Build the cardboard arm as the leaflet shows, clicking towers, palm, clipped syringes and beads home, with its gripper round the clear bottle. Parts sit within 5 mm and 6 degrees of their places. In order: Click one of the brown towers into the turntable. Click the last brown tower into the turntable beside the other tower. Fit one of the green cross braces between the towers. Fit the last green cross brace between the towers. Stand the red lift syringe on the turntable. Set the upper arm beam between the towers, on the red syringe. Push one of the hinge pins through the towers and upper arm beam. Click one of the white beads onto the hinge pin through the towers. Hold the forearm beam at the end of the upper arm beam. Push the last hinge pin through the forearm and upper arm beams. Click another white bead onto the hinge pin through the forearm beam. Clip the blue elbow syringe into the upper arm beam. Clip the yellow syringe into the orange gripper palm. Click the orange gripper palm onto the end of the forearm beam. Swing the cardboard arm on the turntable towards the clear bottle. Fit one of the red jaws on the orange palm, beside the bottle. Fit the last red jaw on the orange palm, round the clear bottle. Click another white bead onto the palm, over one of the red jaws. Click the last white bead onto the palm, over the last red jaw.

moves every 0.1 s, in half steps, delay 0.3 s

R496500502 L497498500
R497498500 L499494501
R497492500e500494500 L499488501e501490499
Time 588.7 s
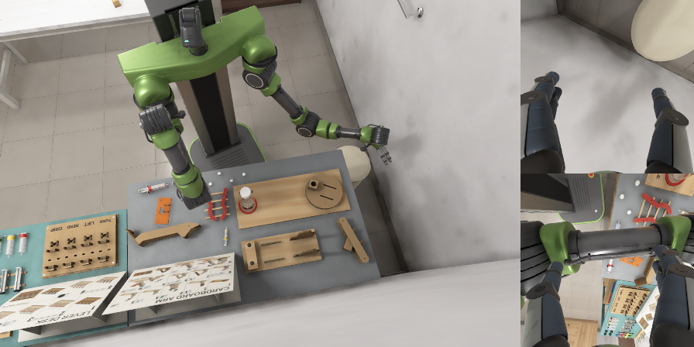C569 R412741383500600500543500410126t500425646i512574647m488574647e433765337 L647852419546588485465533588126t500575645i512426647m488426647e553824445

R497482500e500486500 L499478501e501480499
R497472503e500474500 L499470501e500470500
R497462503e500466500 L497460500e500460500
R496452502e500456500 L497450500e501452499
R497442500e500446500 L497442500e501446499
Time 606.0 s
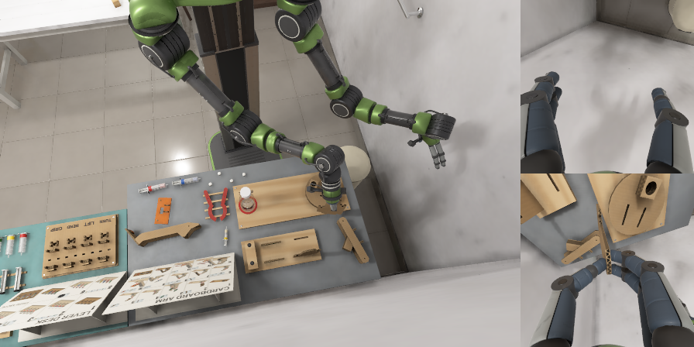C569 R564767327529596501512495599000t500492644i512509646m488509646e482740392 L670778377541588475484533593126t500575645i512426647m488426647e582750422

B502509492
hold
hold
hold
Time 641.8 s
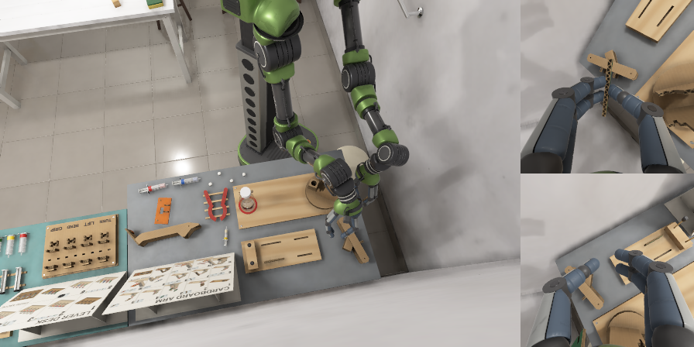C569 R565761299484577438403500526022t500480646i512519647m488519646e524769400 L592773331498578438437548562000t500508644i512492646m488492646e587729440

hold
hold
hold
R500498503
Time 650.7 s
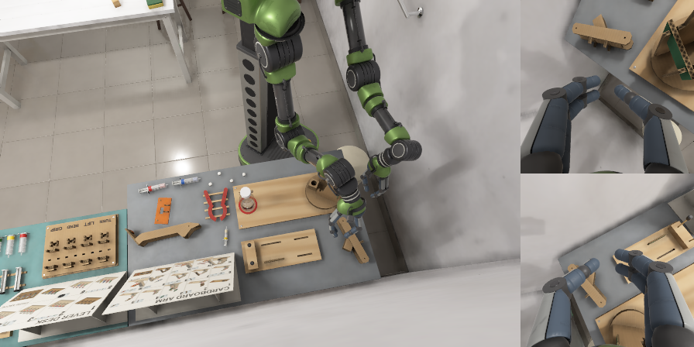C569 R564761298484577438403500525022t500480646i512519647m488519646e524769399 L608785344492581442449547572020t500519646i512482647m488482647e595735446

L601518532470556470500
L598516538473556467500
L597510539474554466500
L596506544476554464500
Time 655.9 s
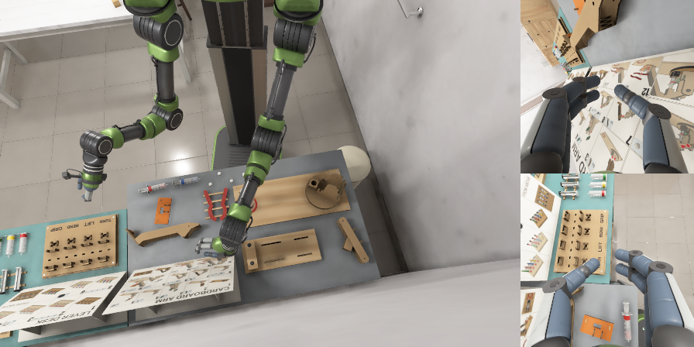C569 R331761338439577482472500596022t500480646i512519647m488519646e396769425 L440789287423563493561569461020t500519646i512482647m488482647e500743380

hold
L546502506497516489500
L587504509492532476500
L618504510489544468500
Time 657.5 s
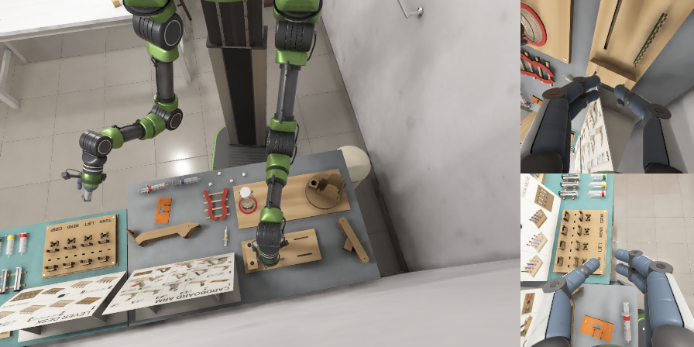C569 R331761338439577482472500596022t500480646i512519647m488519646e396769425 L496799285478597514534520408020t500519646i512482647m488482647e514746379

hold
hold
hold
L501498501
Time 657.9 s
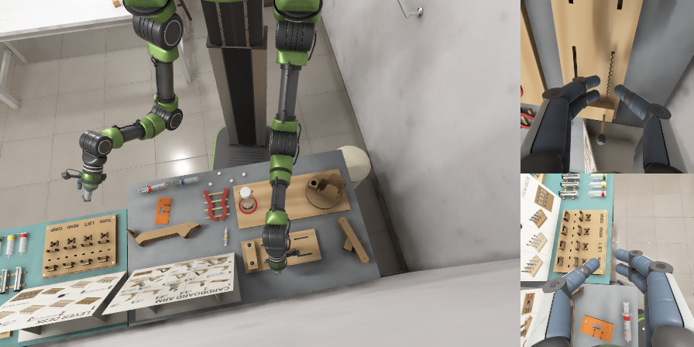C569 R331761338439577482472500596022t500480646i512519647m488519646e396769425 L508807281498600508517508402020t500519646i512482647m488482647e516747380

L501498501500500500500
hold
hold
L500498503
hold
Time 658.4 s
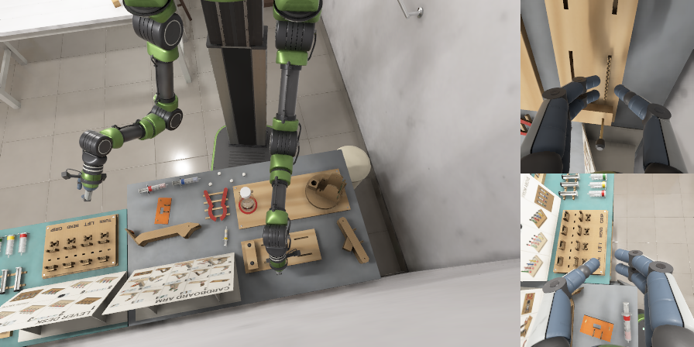C569 R331761338439577482472500596022t500480646i512519647m488519646e396769425 L509807280498600507517507402020t500519646i512482647m488482647e516748380

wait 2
L497526503
L493550505
L493558505
L496546504
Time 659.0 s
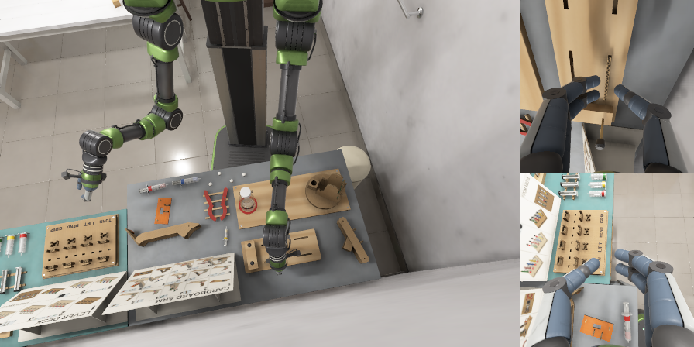C569 R331761338439577482472500596022t500480646i512519647m488519646e396769425 L508808280498600507517507402020t500519646i512482647m488482647e516747380

L499526504
hold
hold
hold
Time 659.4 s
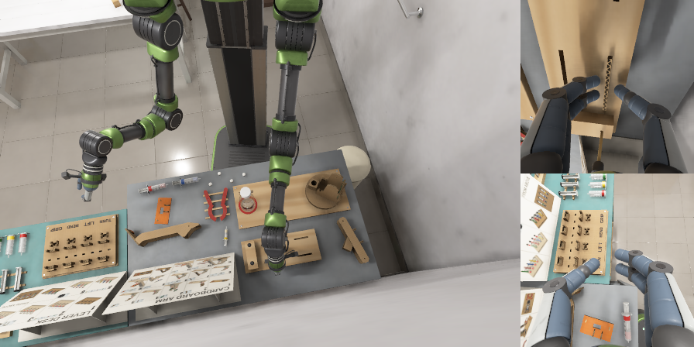C569 R331761338439577482472500596022t500480646i512519647m488519646e396769425 L507816281498600507517507402020t500519646i512482647m488482647e516747380

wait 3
Lt500494500i500505500m500505500
hold
Lt500494500i500505500m500505500
Lt500494500i500505500m500505500
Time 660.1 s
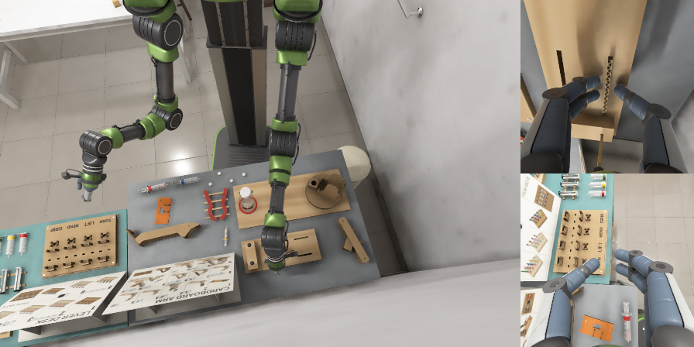C569 R331761338439577482472500596022t500480646i512519647m488519646e396769425 L507817281498600507517507402018t500518646i512483647m488483647e516747380

Lt500494500i500505500m500505500
Lt500494500i500505500m500505500
Lt500499500i500503500m500501500
Lt500488494i500509496m500509496
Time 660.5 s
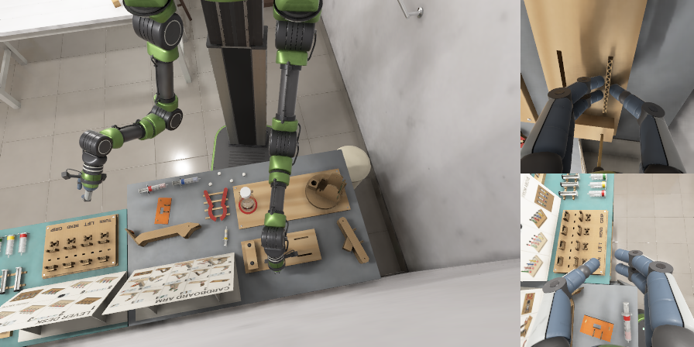C569 R331761338439577482472500596022t500480646i512519647m488519646e396769425 L507817281498600507517507402004t500510646i512489647m488489647e516747380

Lt500477486i500517491m500518491
Lt500470480i500524487m500524487
hold
Li500524487m500524487
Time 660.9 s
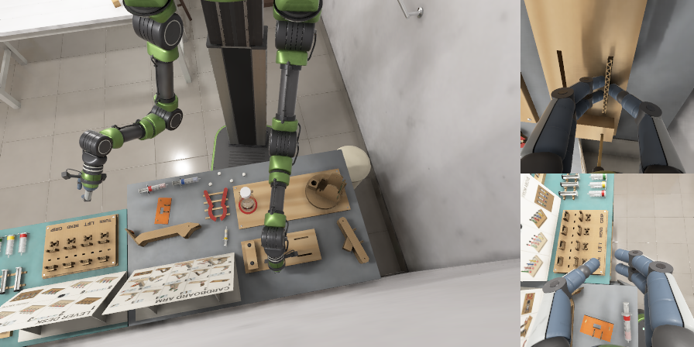C569 R331761338439577482472500596022t500480646i512519647m488519646e396769425 L507817281498600507517507402000t500508645i512490647m488490647e516747380

hold
Lt500473482
hold
hold
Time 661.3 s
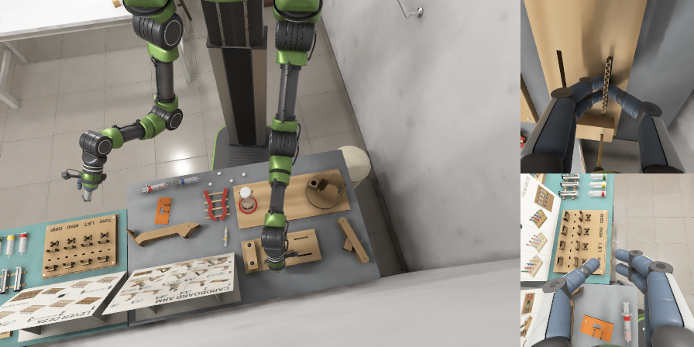C569 R331761338439577482472500596022t500480646i512519647m488519646e396769425 L507817281498600507517507402000t500507644i512490646m488490646e516747380

L500478503
L505458507501498499500
L517442529501490499500
L535438556504480498500
L554438584506470500500
L564440602506462500500
L571444613506458500500
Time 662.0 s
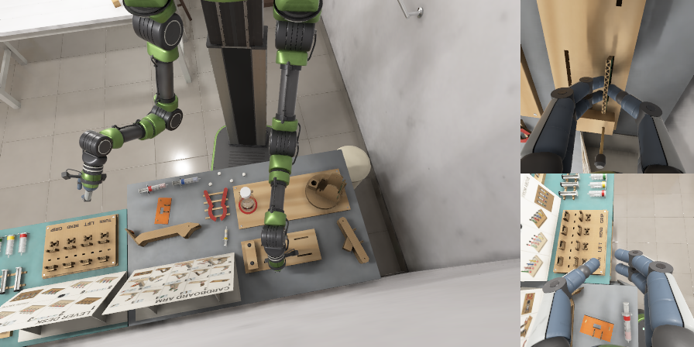C569 R331761338439577482472500596022t500480646i512519647m488519646e396769425 L509810283499600507520507402000t500507644i512490646m488490646e516751384

L571444616506458500500
L571444616506458500500
L571444616503460500500
L568444616501460499500
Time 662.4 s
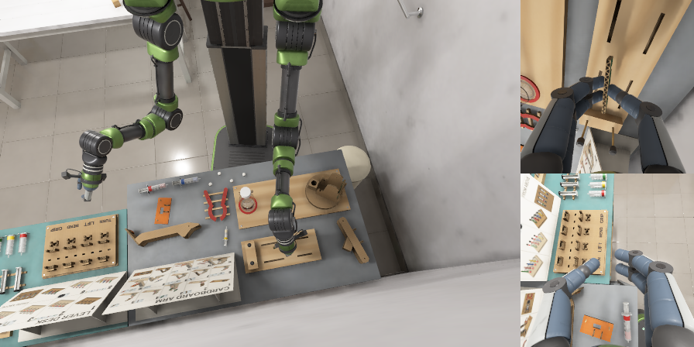C569 R331761338439577482472500596022t500480646i512519647m488519646e396769425 L519800300497600509540509409000t500507644i512490646m488490646e520761397

L567444617501460499500
L565446619501460499500
L567448620500460497500
L571450618500460497500t500473484m500525487
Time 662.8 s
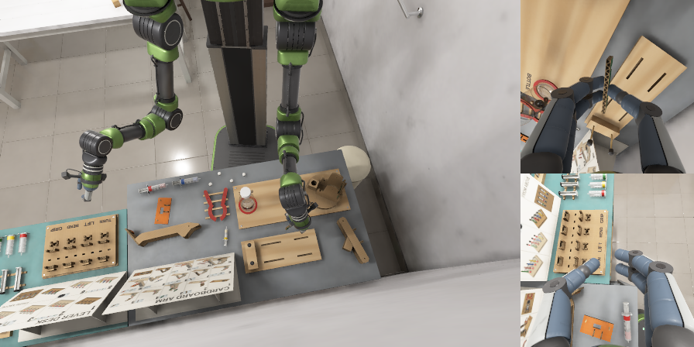C569 R331761338439577482472500596022t500480646i512519647m488519646e396769425 L530791319495600508561510421000t500507644i512490646m488490646e524768410

L575454617500460497500
L586464608499462499500
L591478596499464499500
L589504575500468500500
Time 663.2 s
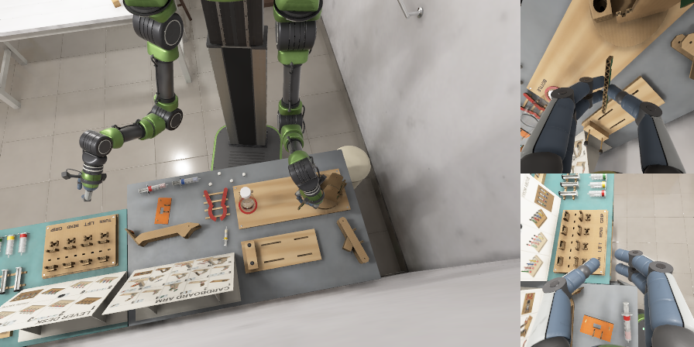C569 R331761338439577482472500596022t500480646i512519647m488519646e396769425 L542782339494600506577508437000t500507645i512490646m488490646e526771421

L578530554500476500500
L551560530500486500500
L526576516
L507560507
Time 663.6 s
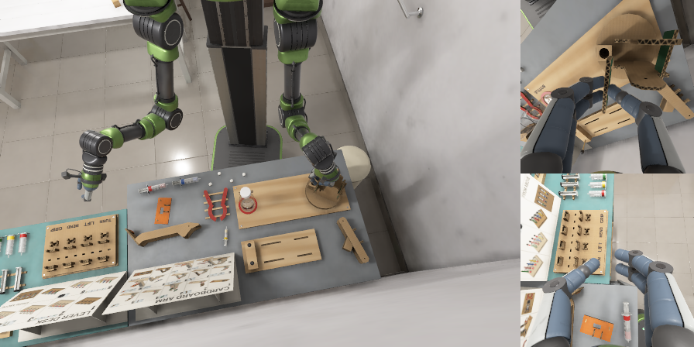C569 R331761338439577482472500596022t500480646i512519647m488519646e396769425 L554779353493600503588507452000t500507645i512491646m488490646e528773428

L502534504
hold
L501502501
hold
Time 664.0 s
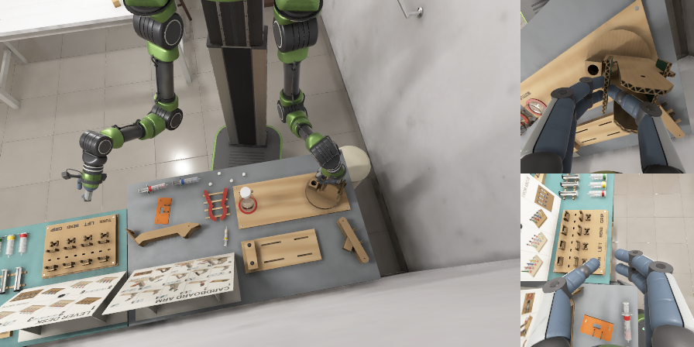C569 R331761338439577482472500596022t500480646i512519647m488519646e396769425 L561790357493600503590508458000t500507645i512491646m488490646e527774436

hold
hold
L501506501504498504500
L503514500509496508500
hold
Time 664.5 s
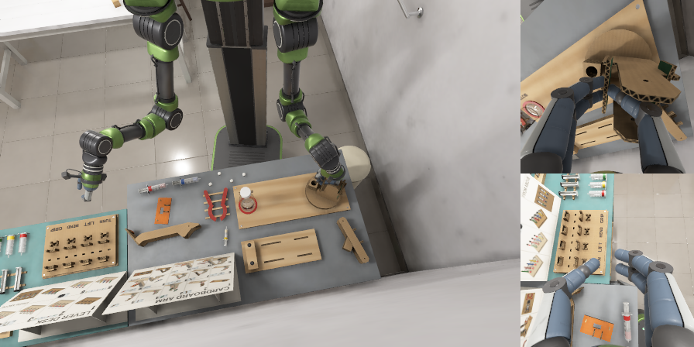C569 R331761338439577482472500596022t500480646i512519647m488519646e396769425 L561791357493600503590507458000t500507645i512491646m488490646e527774436

hold
L501502501
hold
hold
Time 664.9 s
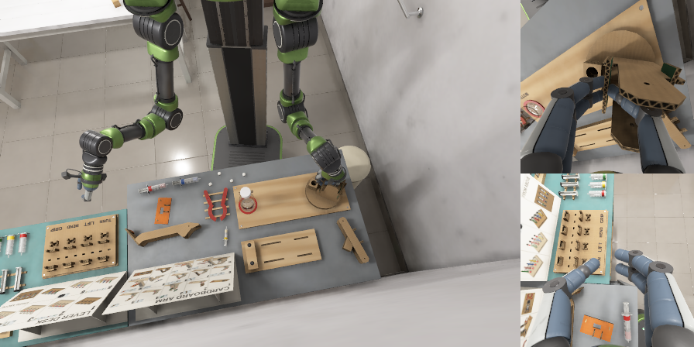C569 R331761338439577482472500596022t500480646i512519647m488519646e396769425 L561793357490599507591512460000t500507645i512491646m488491646e528774434

Lt500474484i500525486m500525486
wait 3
L500502503
L500506503
L500510503
L500512503
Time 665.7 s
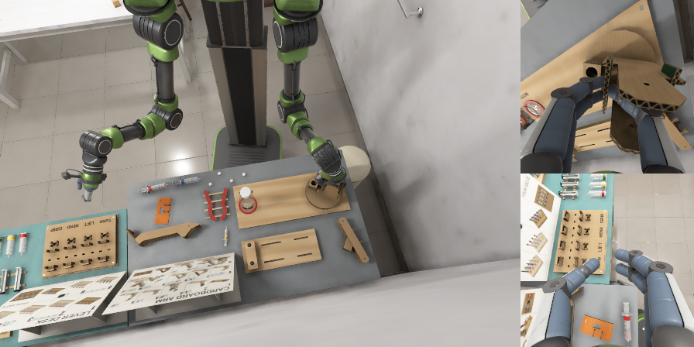C569 R331761338439577482472500596022t500480646i512519647m488519646e396769425 L561793357490599507591512460000t500507645i512491646m488491646e528774434

hold
hold
hold
hold
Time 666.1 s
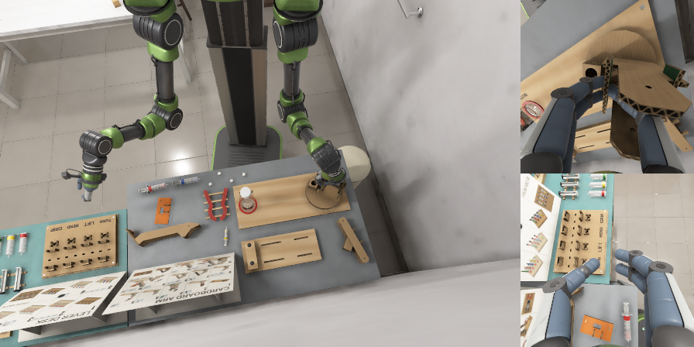C569 R331761338439577482472500596022t500480646i512519647m488519646e396769425 L561795357490599507591512460000t500507645i512491646m488491646e527774435

hold
L500508503
L500518503
L500522503
L501518501
hold
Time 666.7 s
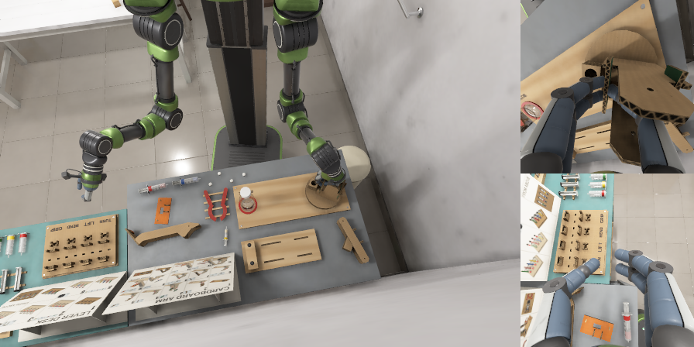C569 R331761338439577482472500596022t500480646i512519647m488519646e396769425 L561795357490599507591512460000t500507645i512491646m488491646e527774435

hold
hold
hold
hold
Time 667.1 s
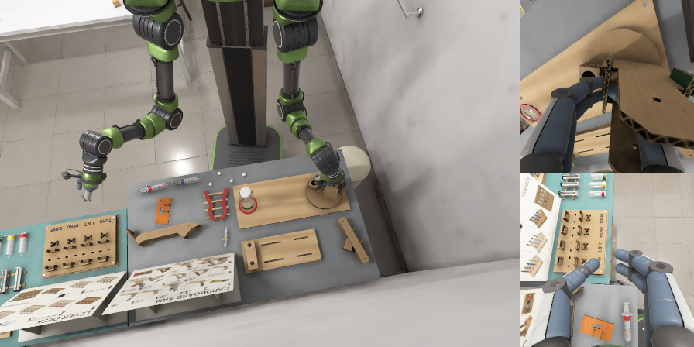C569 R331761338439577482472500596022t500480646i512519647m488519646e396769425 L561799357490599507591512460000t500507645i512491646m488491646e527774436

hold
L501502501
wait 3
L499508501
L499516501
L500520503t500475485
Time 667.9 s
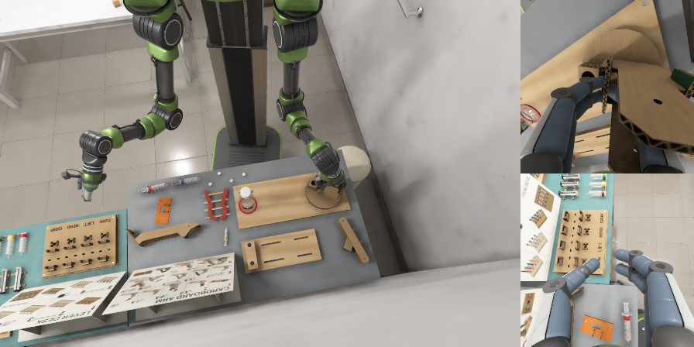C569 R331761338439577482472500596022t500480646i512519647m488519646e396769425 L561799357490599507591512460000t500507645i512491646m488491646e527774436

L501516501
L501510501
hold
hold
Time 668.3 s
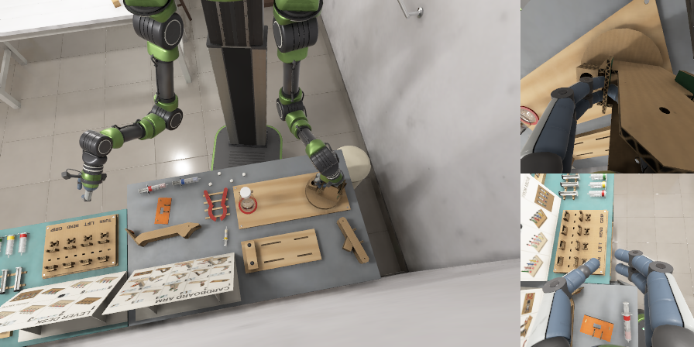C569 R331761338439577482472500596022t500480646i512519647m488519646e396769425 L561802357490599507591512460000t500507645i512491646m488491646e527775437

hold
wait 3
R528528514505502488500t500492500i500508500m500508500 Lt500487494i500514494m500514494
R554558530510502477500 Lt500499500i500501500m500501500
R574582540513504468500 Lt500501500i500499500m500499500
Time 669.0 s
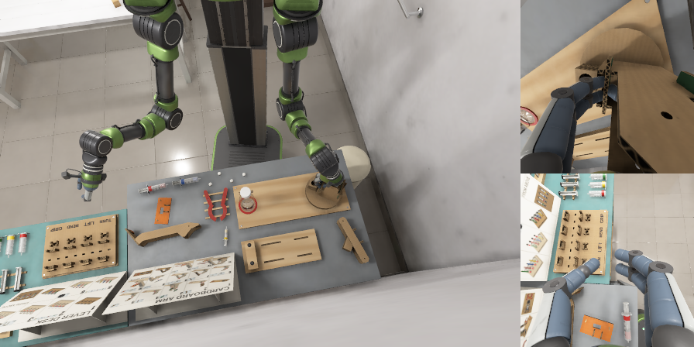C569 R331761338439577482472500596022t500480646i512519647m488519646e396769425 L561802357490599507591512460000t500507645i512491646m488491646e527775437

R581590544514504464500 Lt500502500i500497500m500497500
R581592544515504462500 L501496501t500503499i500497499m500497499
R581592544515504462500 L501484501t500507500i500495500m500495500
R580590546515504462500 L503468500t500507500
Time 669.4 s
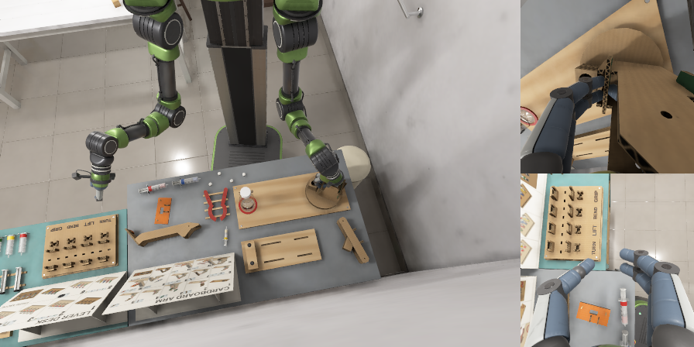C569 R341773344452587488473499596037t500473646i512526647m488526646e400771431 L561802357490599507591512460004t500509645i512488647m488488647e527775437

R581590544514504464500 L504460498i500498500m500498500
R581592544514504464500 L503468500m500499500
R581592544515504462500 L503482500
R580592543515504462500
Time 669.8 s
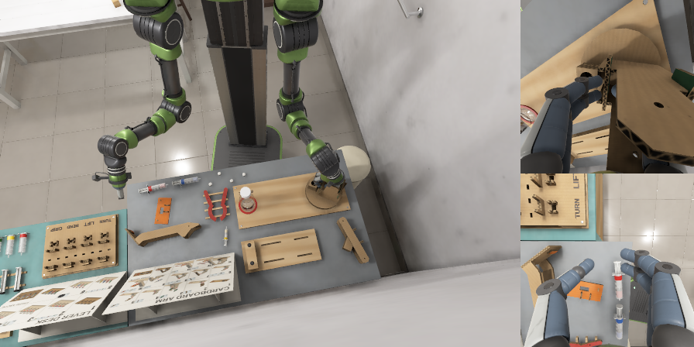C569 R355789351471596497475496597037t500472646i512527647m488527646e405773438 L561798357490599507591512460015t500516645i512484647m488484646e527774436

R576588542515504465500
R552562531509504476500
R528532517
R509508508501500496500
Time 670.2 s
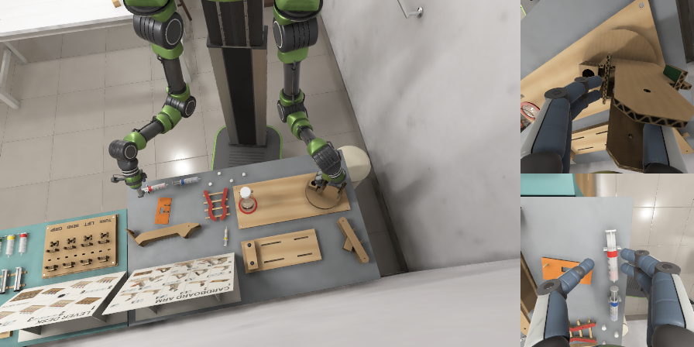C569 R370805359492599506476492597037t500472646i512527647m488527646e409775445 L562796356490599507591512460016t500517645i512485646m488484646e527774434

R502502504501500499500
hold
R500498500
hold
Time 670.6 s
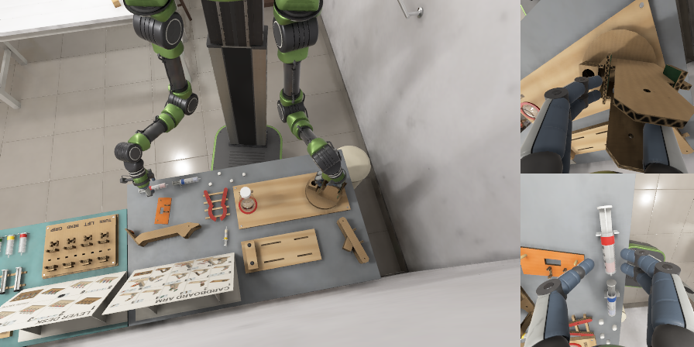C569 R373809361498600508476491597037t500472646i512527647m488527646e410775447 L562796356490599507591512460016t500517645i512485646m488484646e527774434

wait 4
R499500501
R497500503
hold
R499500501
hold
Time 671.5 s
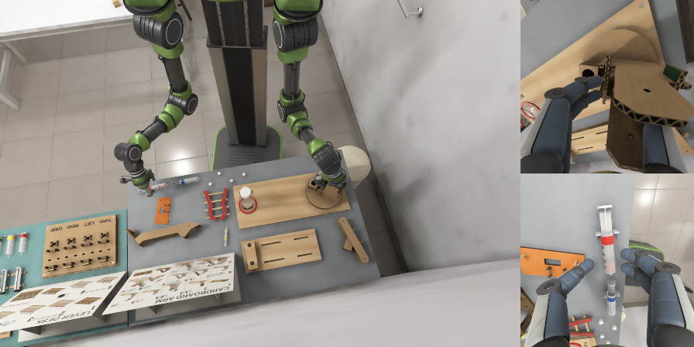C569 R373809361498600509476491597037t500472646i512527647m488527646e410775447 L562796356490599507591512460016t500517645i512485646m488484646e527774434

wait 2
R499530507
R499558510499498499500
R499566513
R500552508
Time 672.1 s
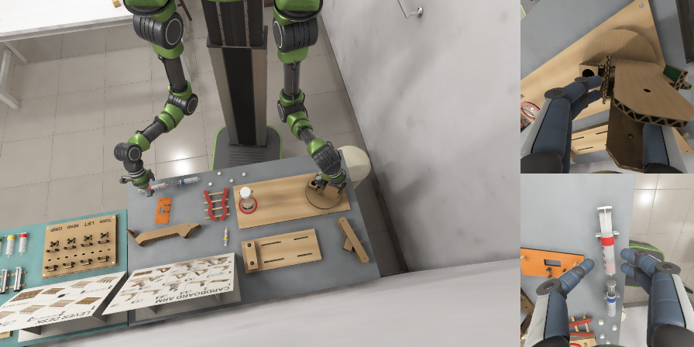C569 R373810361498600508476491597037t500472646i512527647m488527646e410775447 L562796356490599507591512460016t500517645i512485646m488484646e527774434

R500530506
hold
hold
hold
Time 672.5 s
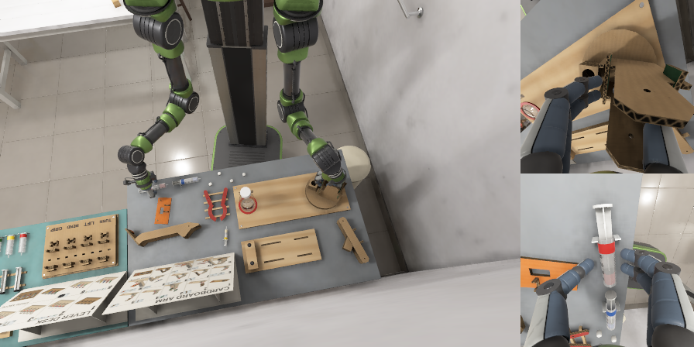C569 R373820362499600508476492597037t500472646i512527647m488527646e411775449 L562796356490599507591512460016t500517645i512485646m488484646e527774434

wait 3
Rt500506500i500495500m500495500
hold
Rt500506500i500495500
Rt500506500i500495500m500495500
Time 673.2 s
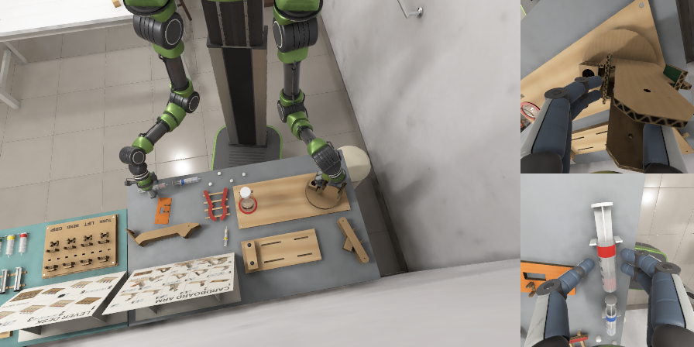C569 R373821362498600508476492597037t500473646i512527647m488526646e411775450 L562796356490599507591512460016t500517645i512485646m488484646e527774434

Rt500506500i500495500
Rt500506500i500495500m500496500
Rt500502499i500499500m500499500
Rt500512495i500491497m500491497
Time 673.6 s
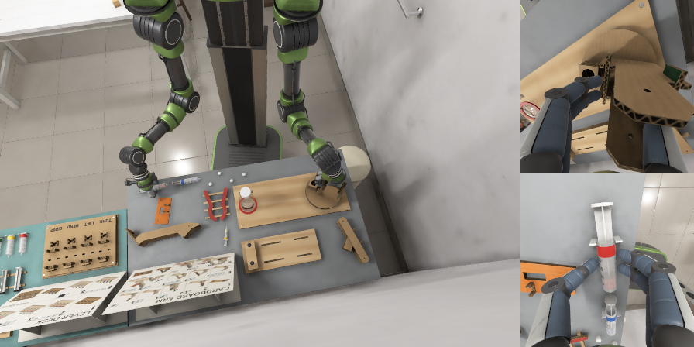C569 R373821362498600508476492597025t500479646i512521647m488521646e411775450 L562796356490599507591512460016t500517645i512485646m488484646e527774434

Rt500523488i500482492m500482493
Rt500530483i500475489m500476489
hold
Rt500527485i500475489m500475489
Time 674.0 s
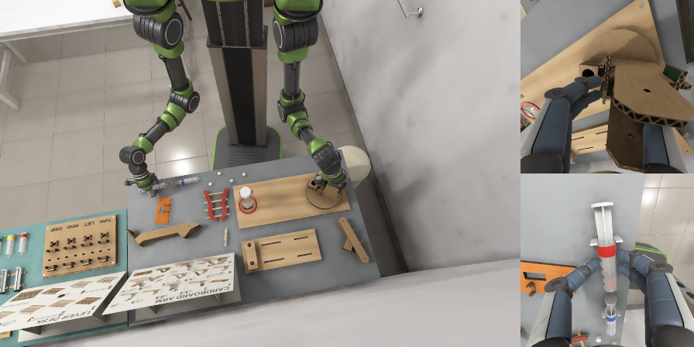C569 R373821362498600508476492597019t500483645i512519647m488519646e411775450 L562796356490599507591512460016t500517645i512485646m488484646e527774434

Rt500526486
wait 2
R501474501 L500466503
R508450497499496501500 L500434503
R540444482493480499500 L500404503
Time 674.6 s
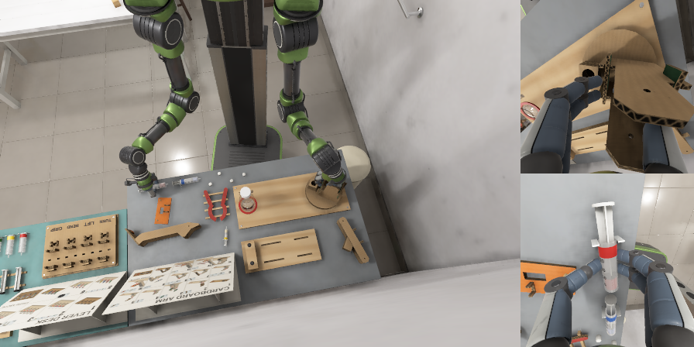C569 R373821362498600508476492597017t500485644i512519646m488519646e411775450 L562796356490599507591512460016t500517645i512485646m488484646e527774434

R576456467487462496500 L500394500499498501500
R601468454483448495500 L502398491496492504500
R609472448480442495500 L505410480492484509500
R612470442476440497500 L508440461484468515500
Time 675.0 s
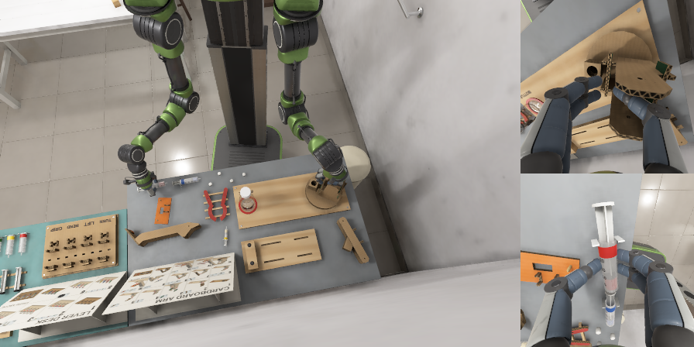C569 R376814361498600506470494595017t500485644i512519646m488519646e411775449 L562785356490599506591512460016t500517645i512485646m488484646e529773428

R613466438472438499500 L510468447476454521500
R614460434467438497500 L513492439473444524500
R616456432464438497500 L515504436473440527500
R616454432462442498500 L515512436476438529500
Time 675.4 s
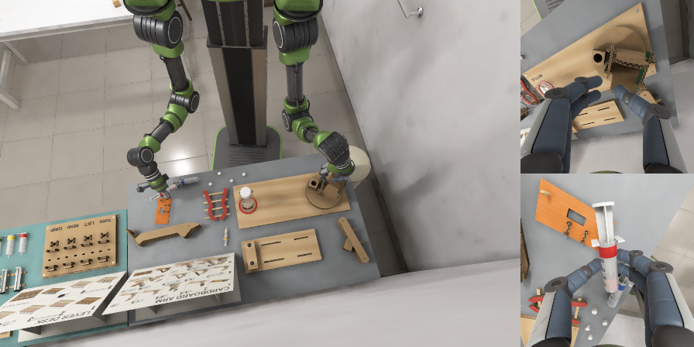C569 R395809351499600493440505580017t500485644i512519646m488519646e412775448 L562772352484599498594515470016t500517645i512485646m488484646e534770419

R616452432460444499500t500525487i500474488 L515516438477436531500
R616450435457446499500 L516520441479436532500
R617448439456448498500 L516524444482436532500
R619444446456450498500 L516528447485436532500
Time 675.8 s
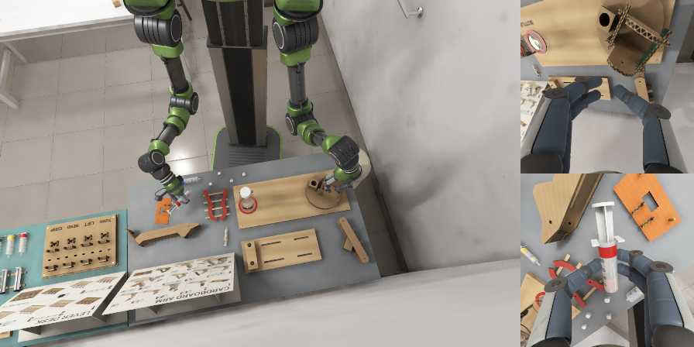C569 R415802339505596474416518551017t500485644i512519646m488519646e412775444 L564772340473593476596528501016t500517645i512485646m488484646e537769415

R621444450456452498500 L517530451487434532500
R623444457457454496500 L519534455490434532500
R624446461456456495500 L519536458490434532500
R626448471457458494500 L519536461493434531500
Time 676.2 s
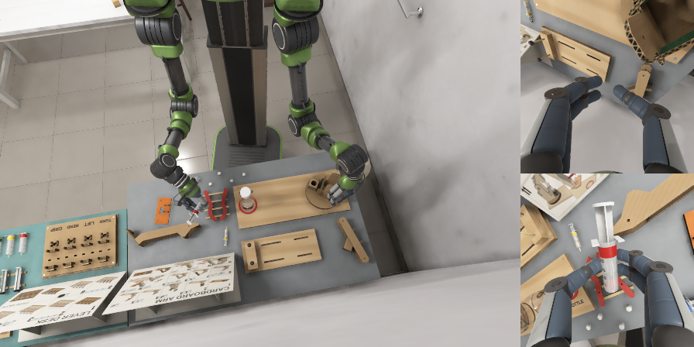C569 R435793328516588454405527518017t500485644i512519646m488519646e413774439 L567777329469584455582547532016t500517645i512485646m488484646e539768414

R628448478457460494500 L521536465496434531500
R630450488457462494500 L521536468499434531500
R633454496459462492500 L521538471500434530500
R633458505460464491500 L521538473500432530500
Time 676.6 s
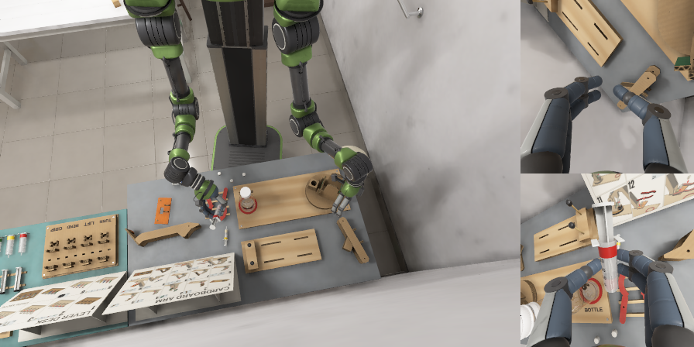C569 R457784321531574440405529486017t500485644i512519646m488519646e415773434 L571783321475576440554562556016t500517645i512485646m488484646e540768414

R634462513461464489500 L523538478503432530500
R633466523461466489500 L523536480504432528500
R633470532463466488500t500525488m500474488 L523534483506434529500
R632478542464468486500 L522532488507434528500
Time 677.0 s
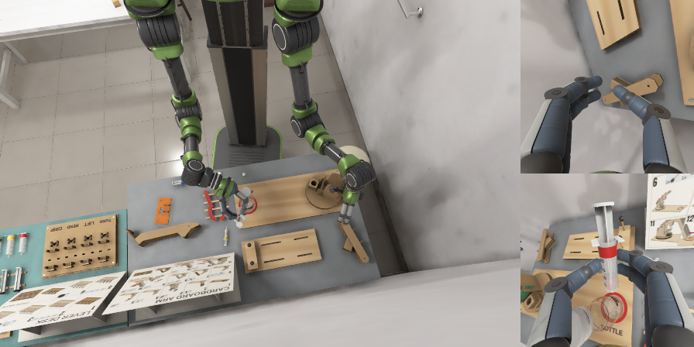C569 R480776320548557433412526460017t500485644i512519646m488519646e419772431 L575790316487572432517569570016t500517645i512485646m488484646e542767413

R630486550464468486500 L522530490510434528500
R627494559467470486500 L521526492510432528500
R622500565470472486500 L521524495513432528500
R615510572472474486500 L520522496513434528500
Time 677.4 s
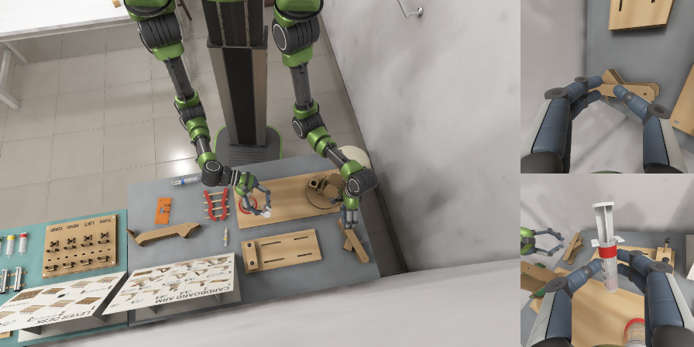C569 R504771326564538434424521438017t500485644i512519646m488519646e423772430 L580796312501574432477566571016t500517645i512485646m488484646e543766411

R607518576474476487500 L518518498514434526500
R597528577475478488500 L517516499515434528500
R590536579477480490500 L516512501515434528500
R583550581478482488500 L514510505518436527500
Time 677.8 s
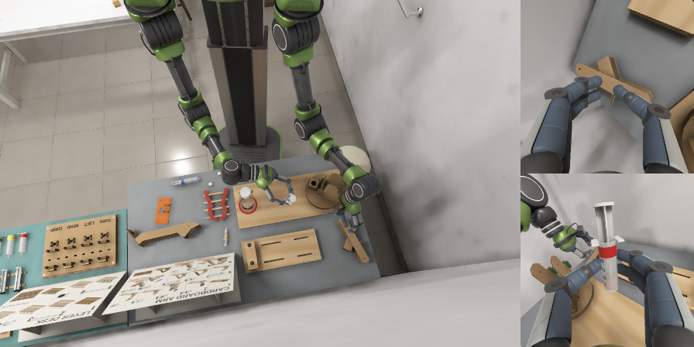C569 R525771337577521440437514424017t500485644i512519646m488519646e427771431 L584801311514580441440554559016t500517645i512485646m488484646e545764407

R579564585480484490500 L512508508518436527500
R568580583480486492500 L512504508518436527500
R555584577481488494500 L509502511520436529500
R534562552487492496500 L508498512523436529500
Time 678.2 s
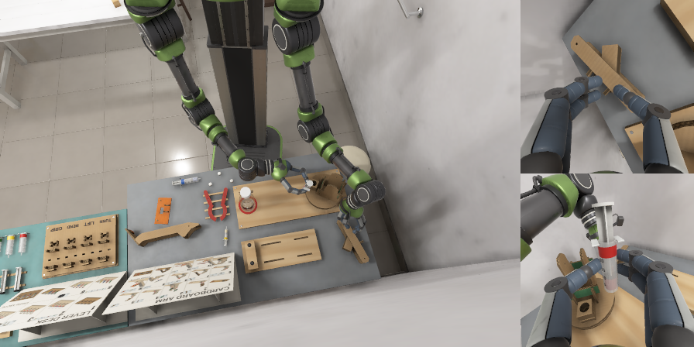C569 R541778350584508447446507416017t500485644i512519646m488519646e431771433 L587803312521588456414538535016t500517645i512485646m488484646e548761404

R517532529 L506496514523436529500
Rt500524489 L505492513523436529500
L504492514524438530500
L505490515524438530500
